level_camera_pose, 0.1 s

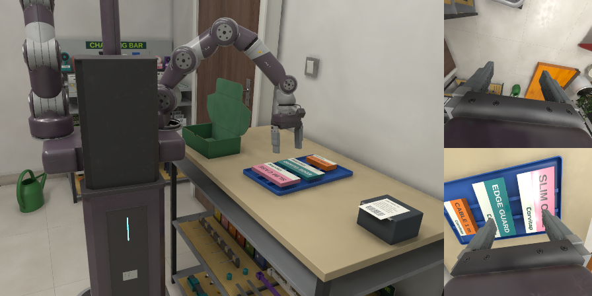R 253 428 1223, 10 99 -14, -85 1 -53, 94. L -644 349 1379, -8 99 12, -89 -1 -45, 94. Base. Camera 544, 1 34 94, 100 -4 0
R563607556510599486415501447094 L339587595492599512411499455094 B500500500

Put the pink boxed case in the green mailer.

R555611549510598485415501447094
